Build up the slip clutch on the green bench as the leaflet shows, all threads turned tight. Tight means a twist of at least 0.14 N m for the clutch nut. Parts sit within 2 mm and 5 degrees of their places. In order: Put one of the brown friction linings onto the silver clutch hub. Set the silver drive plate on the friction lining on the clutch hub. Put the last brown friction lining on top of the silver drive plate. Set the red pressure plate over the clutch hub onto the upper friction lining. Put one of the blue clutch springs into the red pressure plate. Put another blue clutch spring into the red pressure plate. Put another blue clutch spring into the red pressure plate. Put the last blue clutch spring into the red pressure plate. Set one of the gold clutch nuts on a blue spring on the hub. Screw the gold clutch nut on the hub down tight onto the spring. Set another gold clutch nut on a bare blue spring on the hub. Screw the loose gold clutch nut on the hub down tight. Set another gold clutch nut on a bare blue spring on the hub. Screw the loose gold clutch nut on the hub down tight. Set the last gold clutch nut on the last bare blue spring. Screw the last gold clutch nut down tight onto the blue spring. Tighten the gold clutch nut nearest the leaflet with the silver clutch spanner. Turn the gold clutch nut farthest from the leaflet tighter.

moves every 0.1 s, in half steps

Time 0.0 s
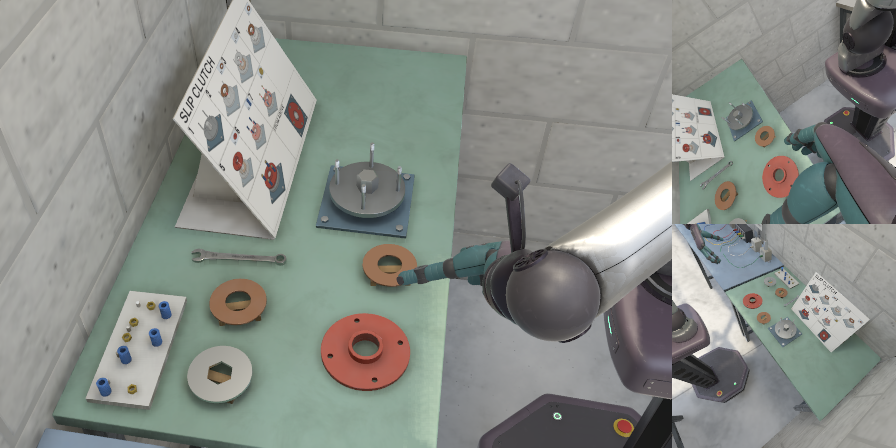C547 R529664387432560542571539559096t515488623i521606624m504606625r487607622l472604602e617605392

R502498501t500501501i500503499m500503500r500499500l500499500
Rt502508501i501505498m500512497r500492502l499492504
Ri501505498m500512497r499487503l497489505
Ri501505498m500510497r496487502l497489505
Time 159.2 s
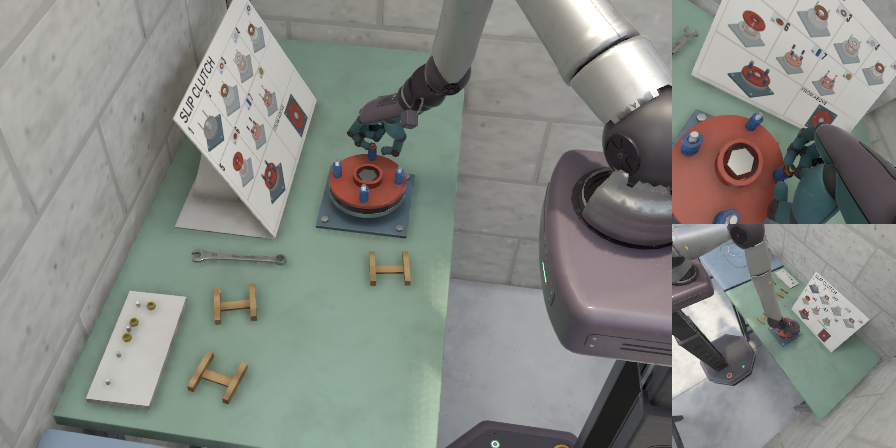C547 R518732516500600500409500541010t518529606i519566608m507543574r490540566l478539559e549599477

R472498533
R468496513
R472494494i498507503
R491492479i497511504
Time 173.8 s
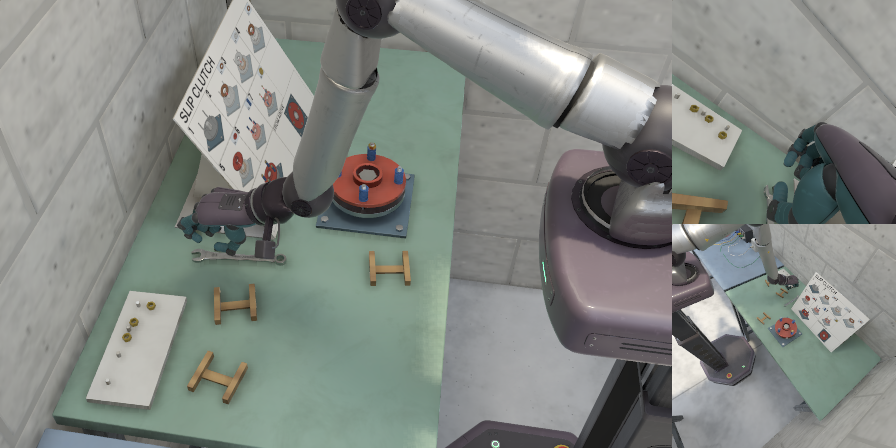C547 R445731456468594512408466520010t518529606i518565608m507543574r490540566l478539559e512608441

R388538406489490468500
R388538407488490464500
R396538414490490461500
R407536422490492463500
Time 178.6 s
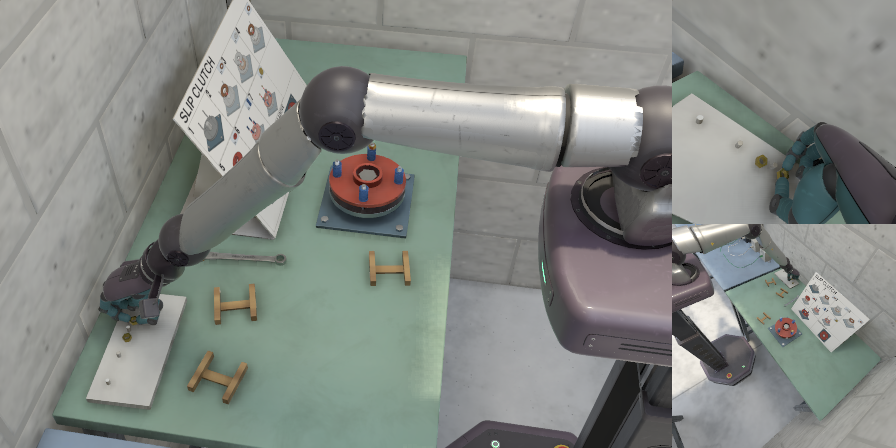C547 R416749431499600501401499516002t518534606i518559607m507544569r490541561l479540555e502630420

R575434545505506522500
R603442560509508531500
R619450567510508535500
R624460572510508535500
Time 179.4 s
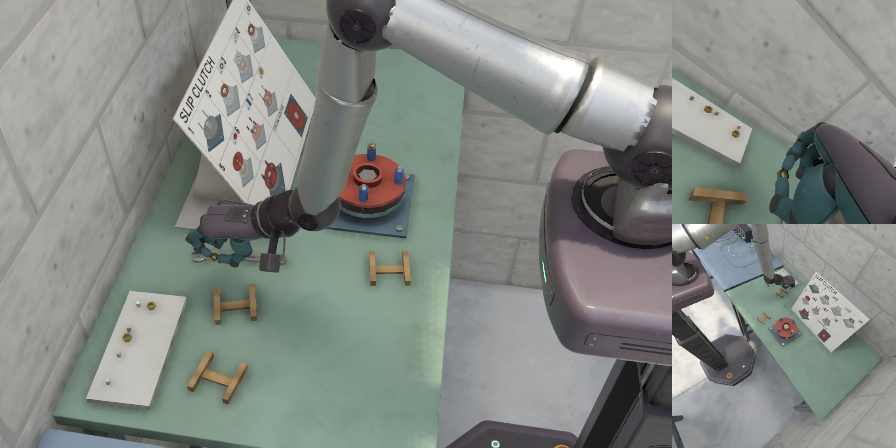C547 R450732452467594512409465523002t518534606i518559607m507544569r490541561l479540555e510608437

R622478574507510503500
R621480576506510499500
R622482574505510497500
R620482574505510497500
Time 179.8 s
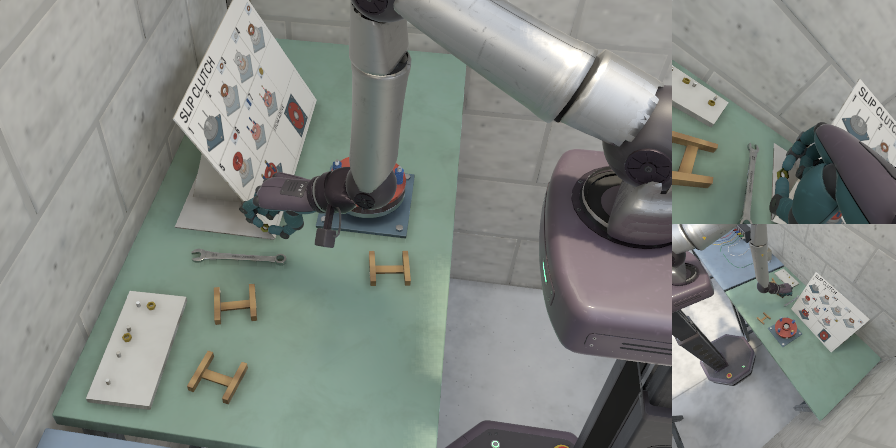C547 R471729465467593517411463527002t518534606i518559607m507544569r490541561l479540555e515603445

R622482574505510497500
R620482574505510495500
R621484576502510491500
R621488576492510483500
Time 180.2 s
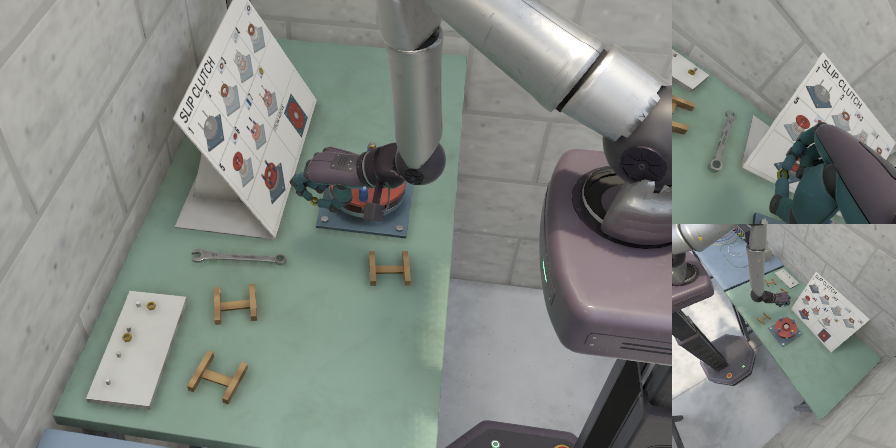C547 R491726478471593522412465531002t518534606i518559607m507544569r490541561l479540555e522601454

R621492576483508477500
R619494579478508474500
R617498577475508471500
R608498573475510469500
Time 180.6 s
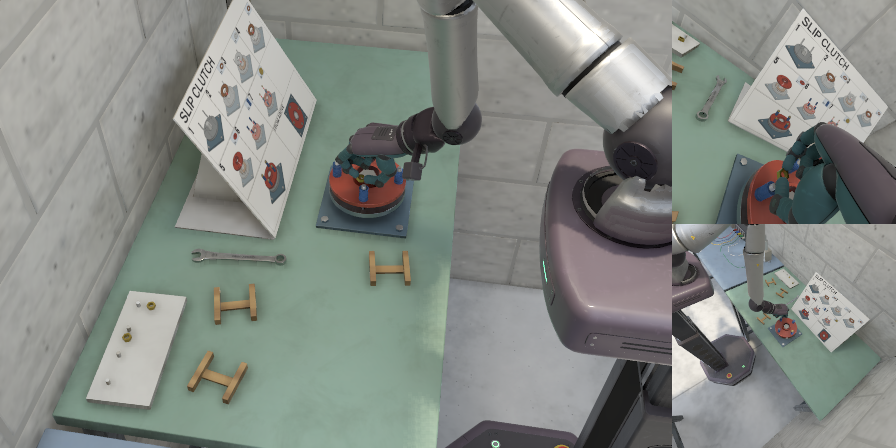C547 R512725491485598512410482538002t518534606i518559607m507544569r490541561l479540555e532594462

R596500565475510469500
R578508551483506477500
R559514538
R537514521
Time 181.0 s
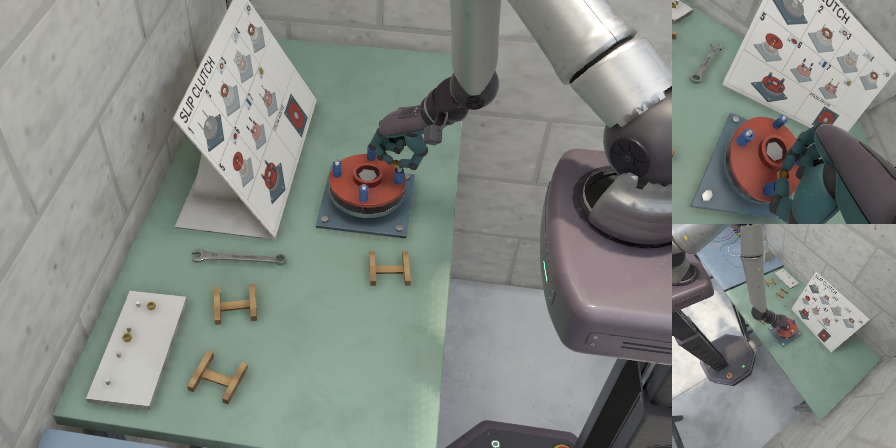C547 R527727501500600501410499543002t518534606i518559607m507544569r490541561l479540555e541592468

hold
R504500499500500500500
R502498498
hold
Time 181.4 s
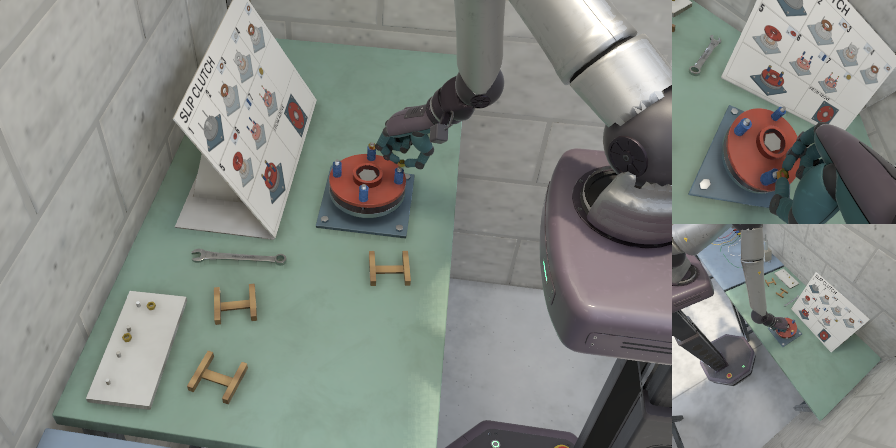C547 R529728502500600500410500543002t518534606i518559607m507544569r490541561l479540555e542593470

hold
hold
Rt499502499i501497499
R499498496
hold
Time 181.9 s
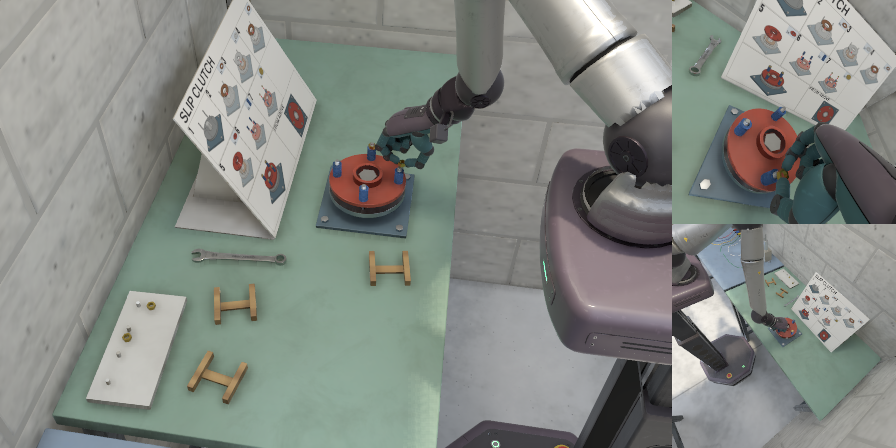C547 R529728502500600500410500543002t517534606i519558608m507544569r490541561l479540555e542593469

hold
hold
R500502500
R498506500
R496510501
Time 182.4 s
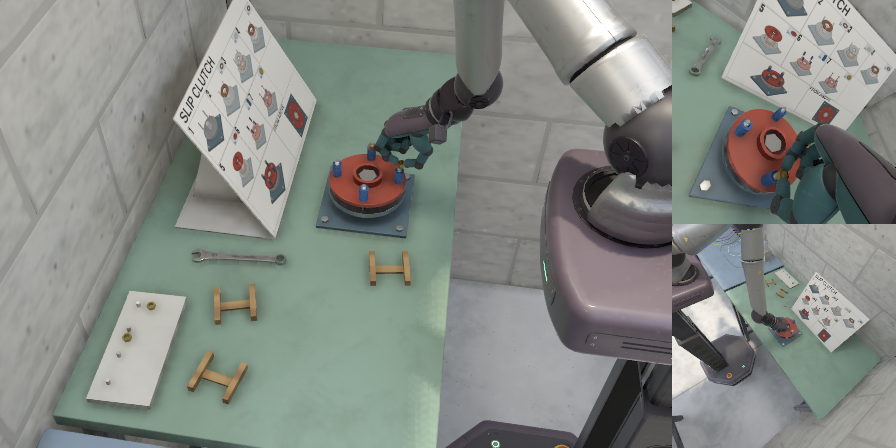C547 R528728502500600500410500543002t517534606i519558608m507544569r490541561l479540555e542593470

R498510500
R500508498
R502506498
R503506497
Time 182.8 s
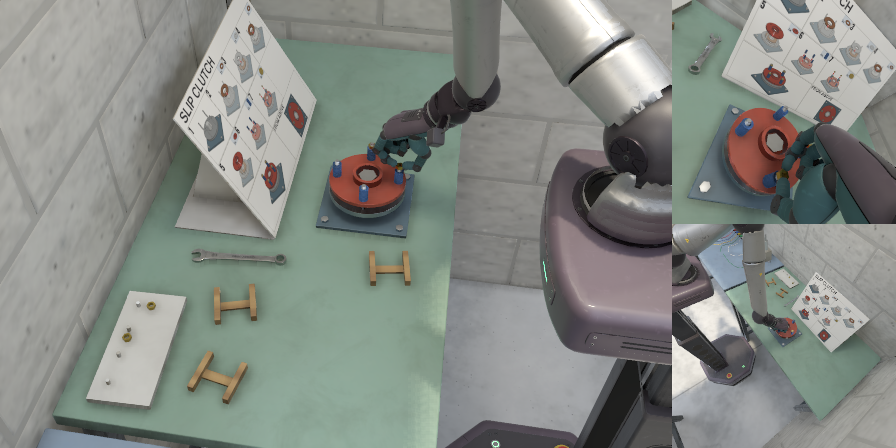C547 R528730502500600500410500543002t517534606i519558608m507544569r490541561l479540555e541595470

R503506497
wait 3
Rt500501500i500498499
R502500500t500499500i500499500
Rt500498500i500502500
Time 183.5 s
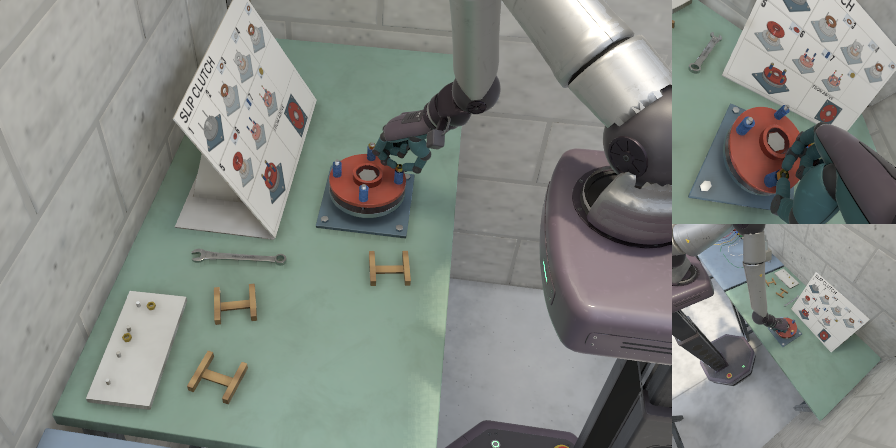C547 R528731502500600500410500543002t517534606i519558608m507544569r490541561l479540555e541595470

Rt500495500i500504500
Ri500505500
Rt500498500i499504500m500500501r500500501l500500501
R502498498m500500503r500500502l500500502
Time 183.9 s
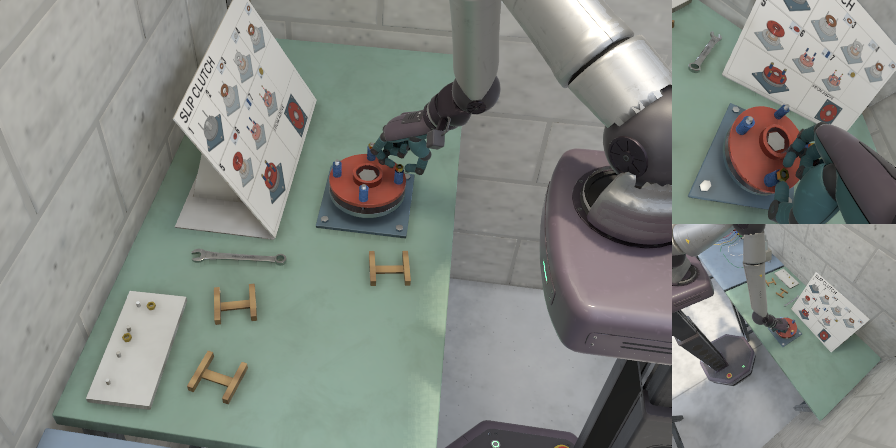C547 R528731502500600500410500543009t517529606i519563608m507544569r490541561l479540555e541595471

Rm500499504r500499503
Rt501500501m500499504r500500502l500500502
Rr500500502l500500502
Rr500500502
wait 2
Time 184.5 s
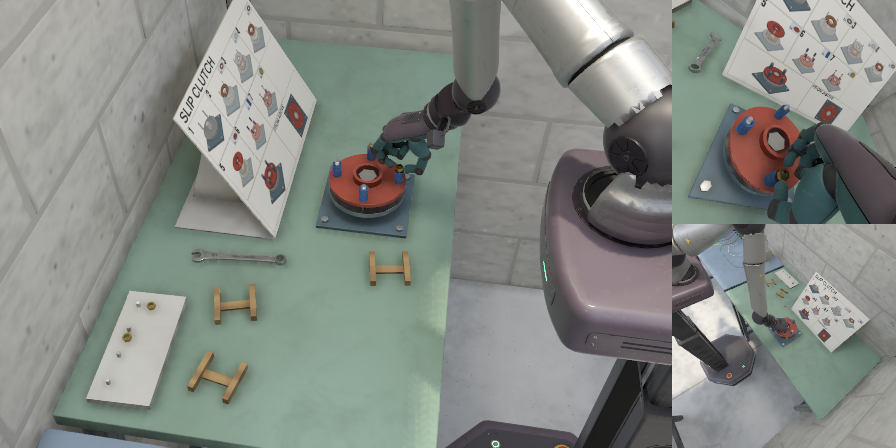C547 R528731502500600500410500543009t518529607i518564608m507543574r490540566l478540559e541595470

R518498490l501499501
R530498485498500500500
R527498500m499500501
R509500521
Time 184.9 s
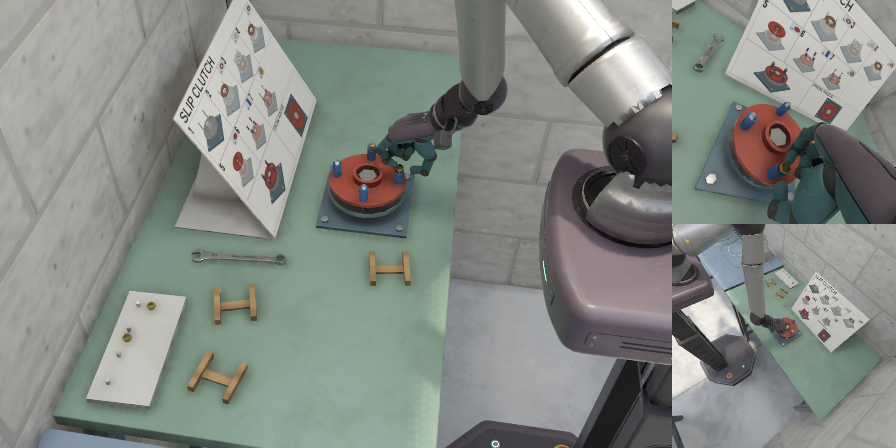C547 R530730501500600500410500543011t518529607i517568609m506543574r490540566l479539560e542595471

R485502528
R465500520i500496499
R458498497i500499500
R470498474
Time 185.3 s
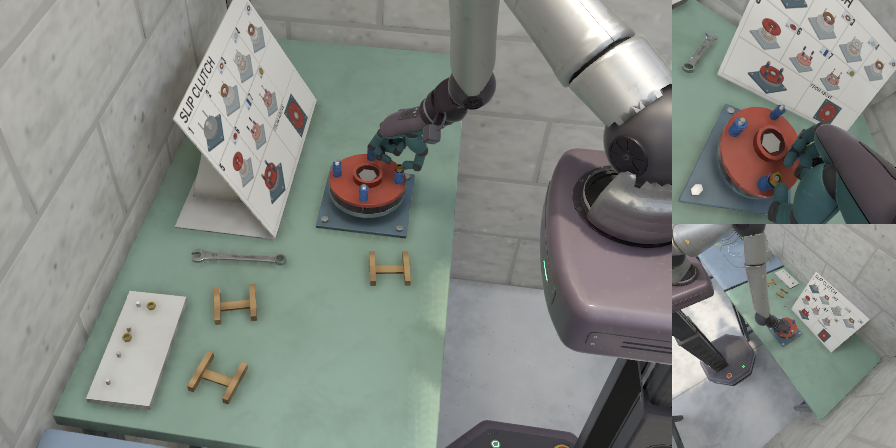C547 R526731504500600499410501543011t515528607i518564608m506543574r490540566l479539560e542596471

R494498460
R515498458t504502499
R531500475t504503498
R545500499t501501499
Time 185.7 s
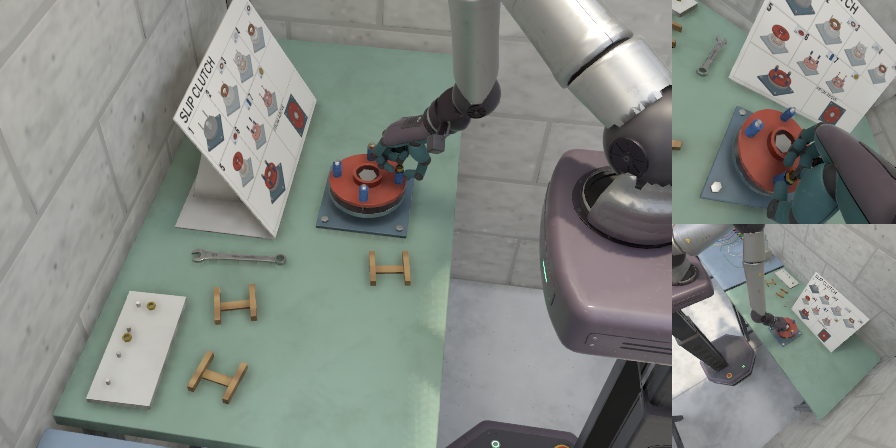C547 R529731499500600500410500543009t518530606i518564608m506543574r490540566l479539560e540595470

R532500524
R512500538t499499500
R490500541
R469500525
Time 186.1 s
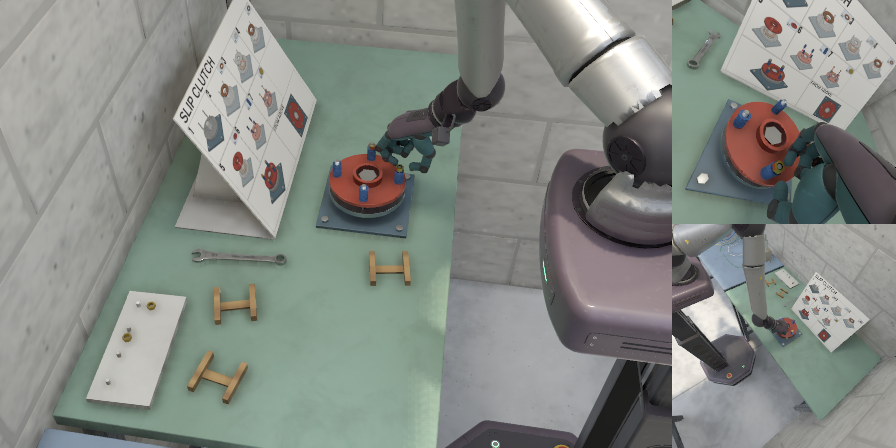C547 R529731504500600499410500543010t518529606i518565608m506543574r490540566l479539560e543596472

R458498497i500499499
R470498474
R493498459
R513500454t505502499
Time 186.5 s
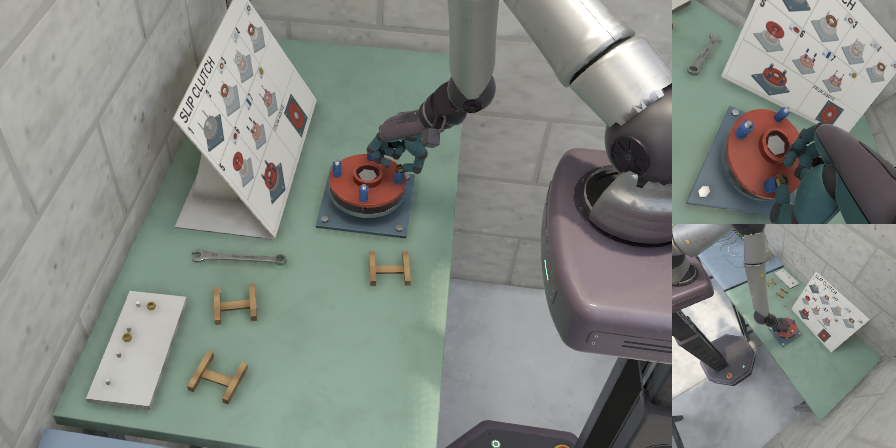C547 R526731501500600499410500543010t516528607i518565608m506543574r490540566l479539560e541595470

R531500473t505502499
R545498499t502501500
R532498524t499500500
R512500538t499500500
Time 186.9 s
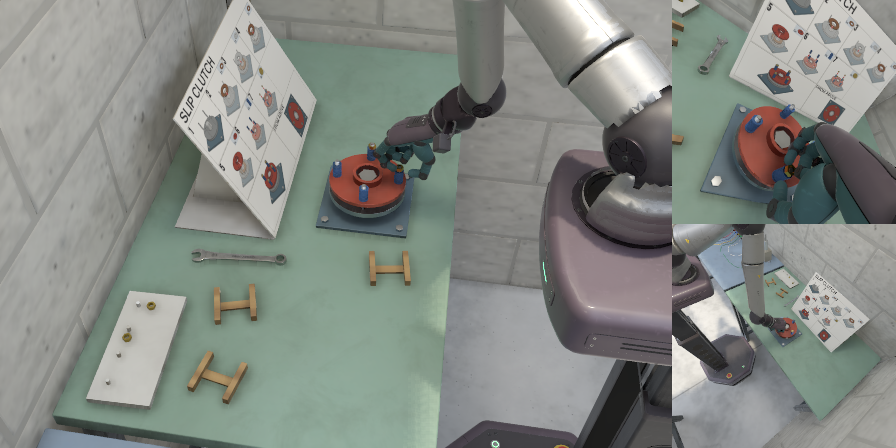C547 R530731500500600500410500543011t518529606i518568608m506543574r490540566l479539560e542595471

R490500541e498506502
R468500523i500496499
R458498497i500499500
R468498474
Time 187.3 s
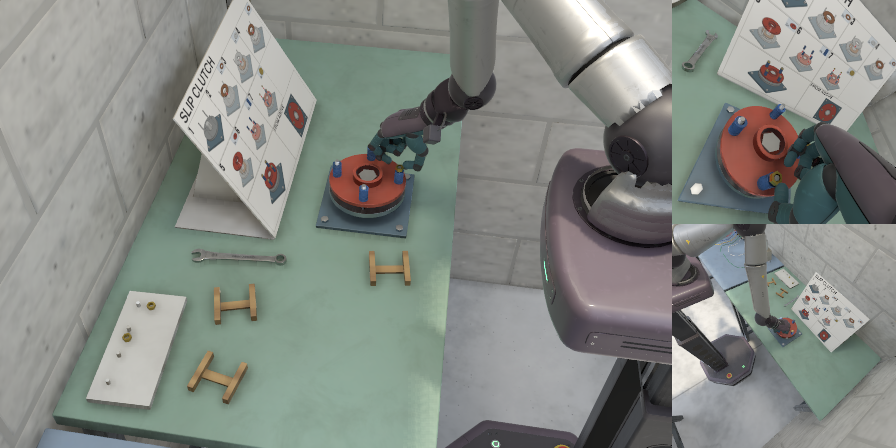C547 R527731505500600499410501543010t516528607i518564608m506543574r490540566l479539560e541596471

R494498460
R513500454
R533500472t505502499
R545500499t502501499
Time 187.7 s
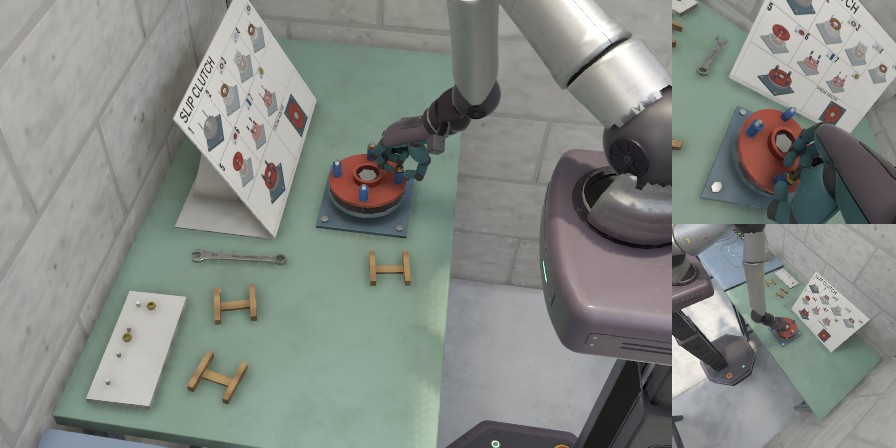C547 R529731499500600500410500543009t518529606i518565608m506543574r490540566l479539560e540596469

R532498524t500501500
R512500538t499500500
R490500541
R466500524i500496499
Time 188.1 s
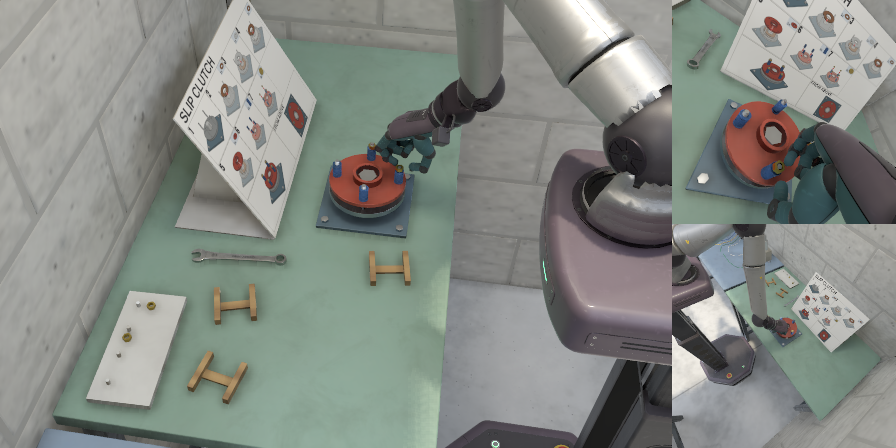C547 R529731504500600499410500543009t518530606i518565608m506543574r490540566l479539560e542596472

R458498497i500499499
R470498474
R493498459
R515498456t504502499
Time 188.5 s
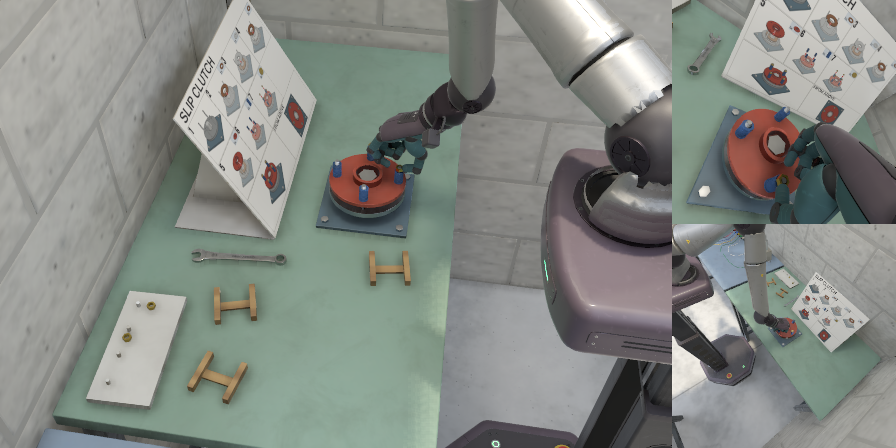C547 R526731501500600499410500543010t516528607i518565607m506543574r490540566l479539560e540596470

R531500473
R545500499
R532500524i500500501
R512500538t499500500
